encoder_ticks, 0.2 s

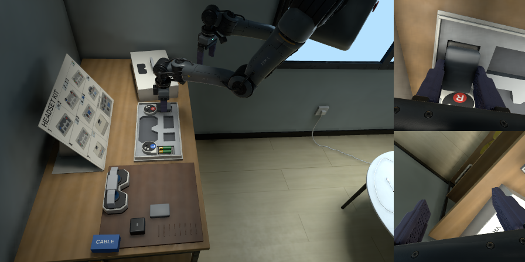R joints 19 -7 -37 86 21 -107 17, 463 11 200, 0 0 -100, 0 100 0, 94. L joints 17 -1 3 65 17 -82 22, 517 272 43, 0 0 -100, -66 75 0, 44. Torso joints 586. Base. Camera -76 994 882, 33 -60 -73, -83 -55 8
2261,1967,1626,3031,2282,836,2247,94,2240,2031,2079,2789,2237,1119,2303,44,586,0,0,2048

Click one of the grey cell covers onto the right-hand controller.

2261,1967,1626,3031,2282,836,2247,94,2246,2028,2086,2765,2233,1138,2303,34,586,0,0,2048
